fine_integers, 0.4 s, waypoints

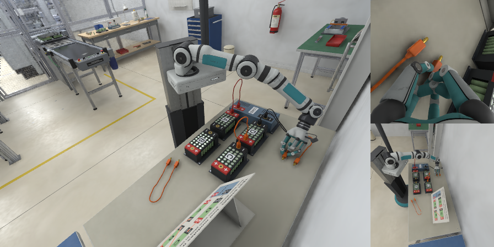R 622 326 18, 23 -63 -74, -94 -33 -1, 16, tips 0 -8 145, -14 5 113, 9 19 151, -3 19 149, 21 7 89. Base. Camera 1028 -335 805, -74 21 -64, 36 92 -12
62165,32632,1795,21236,-15034,8235,1642,0,-801,14512,-1391,490,11319,939,1864,15129,-341,1947,14899,2114,725,8860,0,0,0

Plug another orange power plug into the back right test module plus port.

62030,32538,1647,21240,-15042,8201,319,0,2395,11971,-1908,656,10358,299,362,14410,106,-514,13669,2011,680,9355,-19,5,-1
